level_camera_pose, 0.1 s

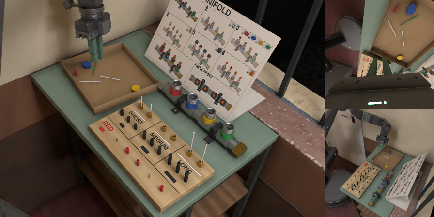R -150 693 875, 7 97 -25, 45 19 87, 15. Base. Camera 855, 5 72 70, 100 -7 0
R462673469507597475545519587015 B500500500

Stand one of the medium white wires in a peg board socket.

R460674473496598482537519591015
